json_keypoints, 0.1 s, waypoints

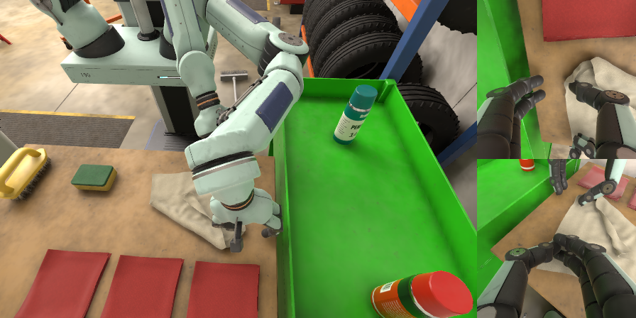R 521 383 828, 60 38 -70, 53 -85 0, 0, tips 0 -3 173, 15 3 176, -15 3 175. L 677 437 828, -8 15 -99, 4 -99 -16, 45, tips 0 34 176, 15 -33 178, -15 -33 178. Camera 871 433 1345, -60 -6 -80, -8 100 -2
{"right": {"points": [449.0, 337.6, 912.6, 515.8, 391.5, 828.2, 526.5, 374.5, 828.2], "thumb": [0.0, -2.7, 172.8], "index": [15.2, 3.1, 176.4], "middle": [-15.2, 2.6, 175.1]}, "left": {"points": [685.7, 418.6, 946.1, 677.7, 405.1, 822.8, 675.4, 468.9, 832.9], "thumb": [0.0, 34.3, 176.1], "index": [15.2, -33.0, 178.0], "middle": [-15.2, -32.5, 178.1]}}

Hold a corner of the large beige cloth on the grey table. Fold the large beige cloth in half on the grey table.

{"right": {"points": [449.0, 337.9, 905.6, 515.4, 391.6, 820.7, 526.1, 374.6, 820.6], "thumb": [0.0, 17.0, 160.4], "index": [15.2, -14.0, 166.8], "middle": [-15.2, -14.0, 167.4]}, "left": {"points": [702.1, 423.7, 945.1, 694.3, 410.4, 821.8, 692.0, 474.1, 832.0], "thumb": [0.0, 34.4, 176.4], "index": [15.2, -33.1, 178.0], "middle": [-15.2, -32.5, 177.9]}}
